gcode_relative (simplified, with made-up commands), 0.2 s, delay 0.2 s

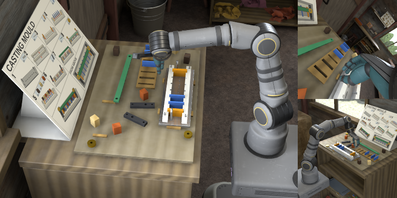R 445 -118 87, -1 1 -100, -4 -100 0, 13, tips 13 26 105, 20 52 105, 6 52 105. Base. Camera 360 1114 1112, 7 -72 -69, -100 -9 -1

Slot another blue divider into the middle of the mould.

G91 G1 X13.0 Y-25.8 Z-9.6 A0.0 B0.0 C0.0 S13.6
